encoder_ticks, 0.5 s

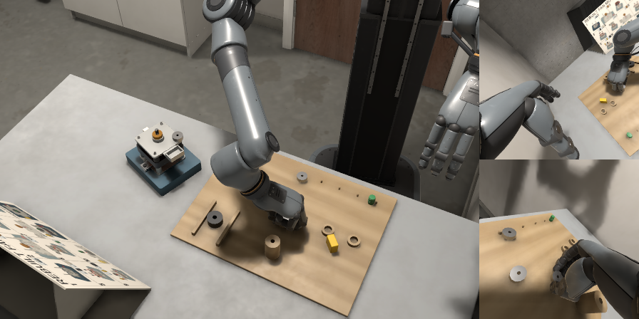R joints 31 43 -43 75 91 -64 -75, 544 -208 25, -1 0 -100, 1 100 0, 17, tips 16 29 123, 25 63 125, 6 61 124, -13 40 59. L joints 23 8 -25 123 10 -103 17, 522 61 316, 0 0 -100, -93 36 0, 96, tips 17 13 122, 29 -106 123, 6 -107 125, -18 -107 121. Torso joints 776. Base. Camera 1204 -129 1038, -62 -16 -77, -22 98 -3
2405,2537,1561,2900,3084,1317,1193,17,16,29,123,25,63,125,6,61,124,-13,40,59,2315,2136,1769,3451,2164,877,2246,96,17,13,122,29,-106,123,6,-107,125,-18,-107,121,776,0,0,2048

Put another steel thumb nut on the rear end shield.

2380,2596,1591,2981,3093,1308,1244,2,18,41,120,24,55,122,6,56,122,-13,42,57,2315,2136,1768,3452,2163,876,2247,96,17,13,122,29,-106,123,6,-107,125,-18,-107,121,776,0,0,2048
